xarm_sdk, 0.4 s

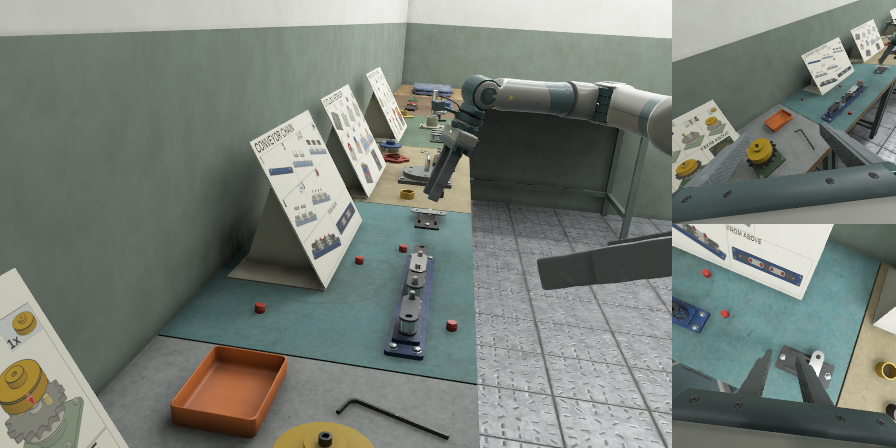R 541 -510 91, 33 10 -94, 26 -97 -1, 43. L 384 432 305, 77 -46 -44, -56 -82 -12, 128. Base. Camera 512 939 488, 17 -93 -32, -98 -19 6
right.set_servo_cartesian([540.6, -509.5, 90.7, -179.5, -20.0, 15.0])
right.set_gripper_position(288)
left.set_servo_cartesian([383.6, 432.2, 305.2, -164.2, -62.6, -48.4])
left.set_gripper_position(850)
base.move(0.0, 0.0, 0.0)

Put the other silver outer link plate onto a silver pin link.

right.set_servo_cartesian([540.7, -582.8, 81.8, -179.9, -19.9, 1.4])
left.set_servo_cartesian([383.6, 432.3, 305.1, -164.2, -62.7, -48.4])
base.move(0.2, -0.2, 0.0)
